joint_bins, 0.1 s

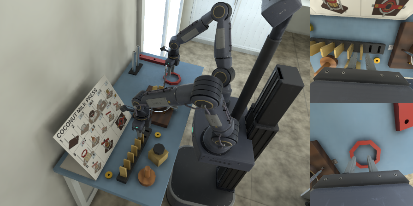R joints 24 17 2 115 -29 44 21, 368 -356 69, 0 0 -100, -39 -92 0, 34. L joints -3 26 2 106 -26 53 12, 439 209 105, 0 0 -100, -17 -99 0, 25. Torso joints 476. Base. Camera 303 865 1005, 9 -69 -72, -98 -19 7

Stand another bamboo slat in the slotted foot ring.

128 128 128 128 128 128 128 80 128 130 127 129 127 125 129 57 128 128 128 128
